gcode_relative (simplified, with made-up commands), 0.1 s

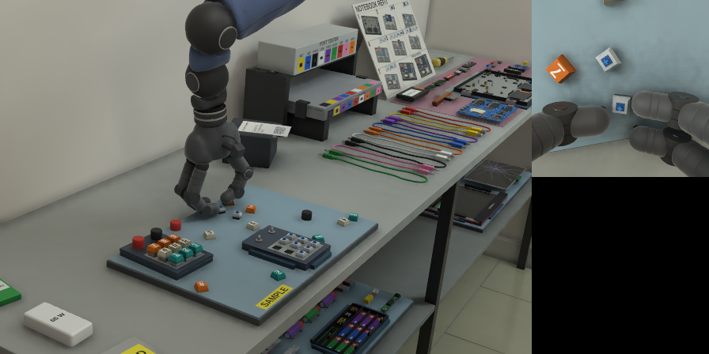R 790 36 26, -5 -14 -99, 37 92 -15, 16, tips 0 -20 159, 15 18 160, -15 18 160. Base. Camera 38 1236 654, 44 -82 -37, -86 -50 7

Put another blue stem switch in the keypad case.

G91 G1 X0.0 Y0.0 Z0.0 A0.0 B0.0 C0.0 S14.2
M100 (thumb) 0.0 2.0 0.1
M100 (index) 0.0 -2.6 0.0
M100 (middle) 0.0 -2.3 -0.8
